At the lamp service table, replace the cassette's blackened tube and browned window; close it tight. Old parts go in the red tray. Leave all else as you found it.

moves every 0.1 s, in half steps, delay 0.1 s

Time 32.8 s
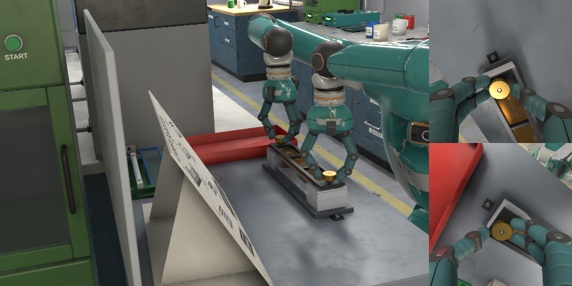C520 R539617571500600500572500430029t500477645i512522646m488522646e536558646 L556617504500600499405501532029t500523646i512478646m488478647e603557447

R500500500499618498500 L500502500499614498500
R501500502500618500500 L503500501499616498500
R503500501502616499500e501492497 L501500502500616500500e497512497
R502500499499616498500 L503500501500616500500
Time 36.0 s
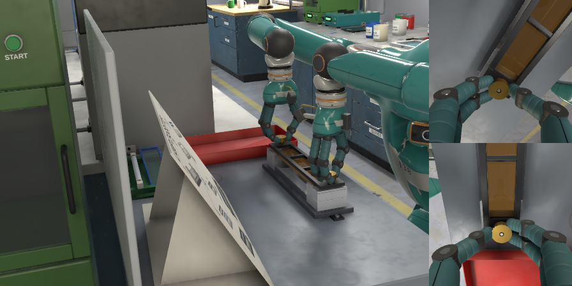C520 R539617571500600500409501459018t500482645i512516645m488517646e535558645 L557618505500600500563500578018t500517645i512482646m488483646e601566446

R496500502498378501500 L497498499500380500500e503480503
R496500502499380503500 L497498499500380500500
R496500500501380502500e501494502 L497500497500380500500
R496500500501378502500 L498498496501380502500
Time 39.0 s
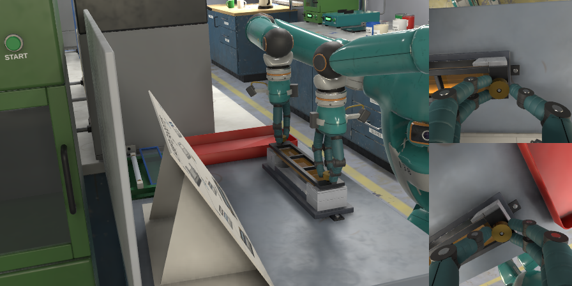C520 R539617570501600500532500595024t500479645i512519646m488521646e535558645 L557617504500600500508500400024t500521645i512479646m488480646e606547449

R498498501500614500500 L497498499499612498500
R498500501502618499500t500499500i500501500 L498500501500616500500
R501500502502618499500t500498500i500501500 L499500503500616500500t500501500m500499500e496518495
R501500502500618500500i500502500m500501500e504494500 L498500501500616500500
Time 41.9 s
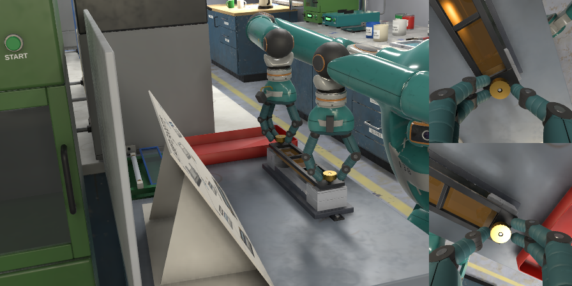C520 R539617570500600500426500567027t500478645i512522646m488521646e535558645 L557618504500600500597500474026t500522645i512479646m488479646e601571445

Rt500499500i500496500m500496500 L503500501498496501500t500496500i500504500m500504500
R500498500500490500500t500501500i500501501m500499500 L500498500500488500500t500496499i500504499m500503499
R500498500500448500500t500507498i500497499m500496499 L500498500500450500500t500492497i500507498m500506498
R500500500500404500500t500514495i500493497m500491497 L501500502501408502500t500490496i500508497m500508497e504486498
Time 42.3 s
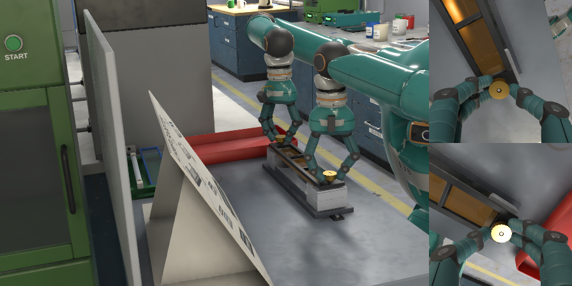C520 R539617570500600500421500561023t500479646i512519647m488519647e535558645 L557618504500600500598500483021t500519645i512481647m488482646e601570445

R501500502500384500500t500515494i500490496m500489496 L501500502501386502500t500489496i500509497
R499500503499380503500t500512496i500493498m500491497 L500500500503380501500t500489496i500510497m500509497
R498500501499378503500t500513495i500493498m500490496e503494503 L498498501502380499500t500488495i500511496m500510497
R498500501500378500500t500514494i500492498m500489496 L498498501500380500500t500487495
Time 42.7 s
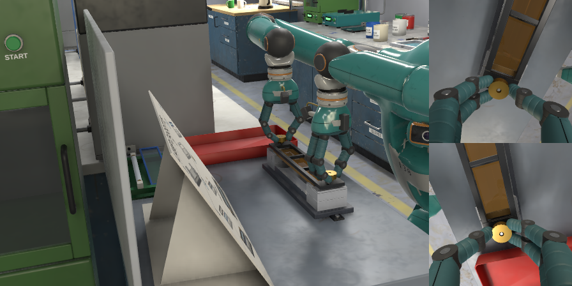C520 R539617570500600500402500482018t500482645i512516645m488518646e535558645 L557618505500600500579500561018t500518645i512482646m488483646e601568445

R496500502500378500500 L498500501500380500500t500486495i500512496m500511497
R496500502500378500500 L500502500501380502500m500511496e505480502
R496500500501378502500 L499500498501380502500
R496498500499380503500 L499498498500380500500
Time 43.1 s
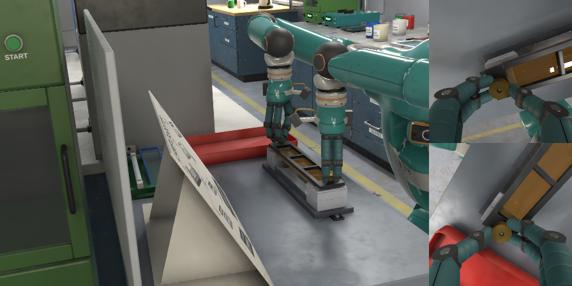C520 R539617571501600500453501412018t500482645i512516646m488517646e535558645 L557618505500600500504500600018t500518645i512483646m488484646e602564446

R496500500498380501500 L499500498500380500500
R495500498500378500500 L499500498500382500500
R497498497501378502500 L499500498500382500500e505478502
R497498497499378503500 L499500498500380500500
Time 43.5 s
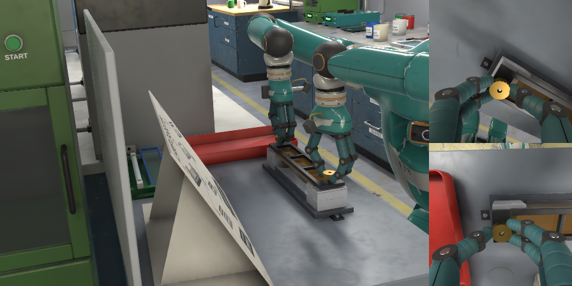C520 R539617571501600500539500408018t500482645i512516646m488517646e535558646 L557617505500600500426500567018t500518645i512483646m488484646e602561446

R496500495498378501500 L501500497501380502500
R498500496500378500500 L501500497501380502500
R498498496501378502500 L501500497500380500500e506476504
R500500496499378503500 L501500497500380500500t500484494m500509497
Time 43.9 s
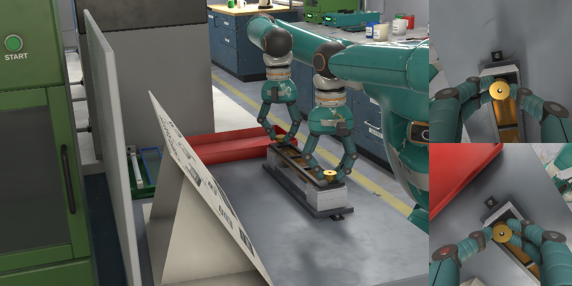C520 R539617571500600500596500473018t500482645i512516646m488518646e535558645 L556617504500600500401500485018t500518645i512483646m488484646e603557446

R500500496498378501500e502496499 L502498499500380500500
R500500496500380500500 L504500498501380502500
R500498496500380500500 L504500498501382502500
R501498497500378500500 L504498498502382499500e506474508
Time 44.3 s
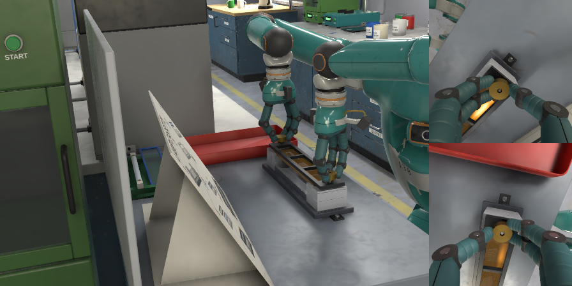C520 R538617570500600500582500557018t500482644i512516646m488518646e535558645 L556617504499600500449499414018t500518645i512483646m488484646e605552448

R503496497498378501500 L504496500502380499500
R504494498498386501500 L504494500500388500500
R502496499500428500500 L503496501500430500500
R500498500500472500500 L503498501500474500500
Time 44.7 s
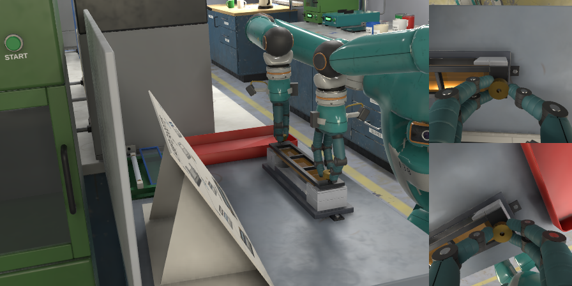C520 R539616570501600500513500599018t500483644i512516646m488518646e535558645 L557617504500600500527500404018t500517645i512483646m488483646e606547449

Rt500511496i500493497m500490496
Rt500508498i500495498m500492498 Lt500486494
hold
Rt500509497
